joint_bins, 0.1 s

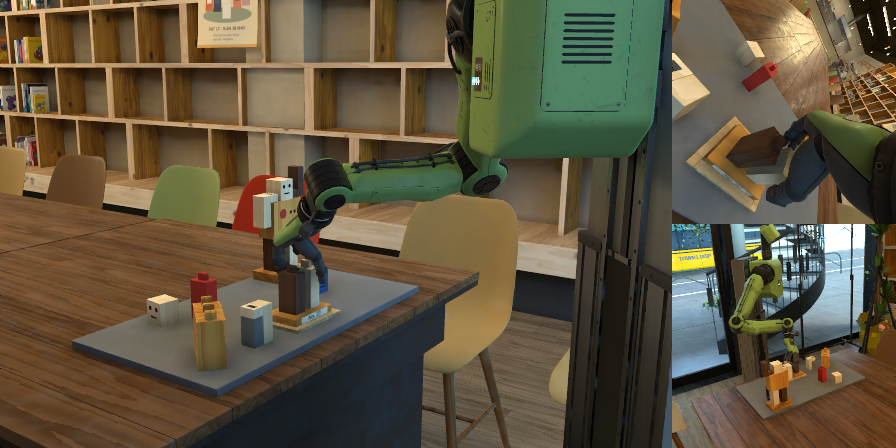R joints -21 45 119 -90 52, 321 -446 94, -28 -29 -91, 77 -64 -3, 62, tips 15 8 124, 23 85 125, 6 86 125, -10 40 66. Torso joints 711. Base. Camera 380 850 470, -9 -97 -21, -100 9 0

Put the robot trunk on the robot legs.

130 129 133 124 125 165 128 128 128 128 128 128 128 128 128 128 128 128 128 128 128 128
